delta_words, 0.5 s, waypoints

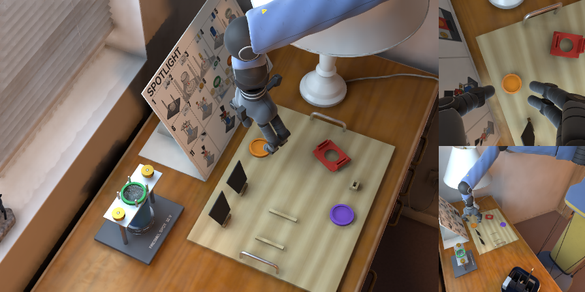R 80 1382 1033, 11 99 8, 67 -1 -74, 64, tips 0 -44 170, 15 42 171, -15 42 172. Base. Camera 2222, -1 81 58, 100 1 0

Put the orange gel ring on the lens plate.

R right 4 down 39 away 2 tipaway 0 close 1t500500500i500500500m500500500 B500500500
